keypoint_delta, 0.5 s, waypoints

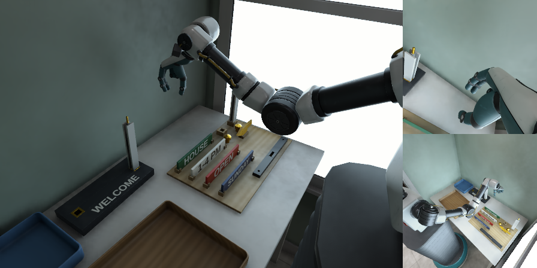R -77 418 835, 3 100 0, -85 3 53, 44, tips 15 17 125, 24 76 126, 7 77 126, -10 40 66, -22 39 60. Base. Camera 698, 2 58 81, 100 -3 0

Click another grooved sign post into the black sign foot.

R650498631495501498497499500t500500500i500500500m500500501r500500500l500500500 B500500500
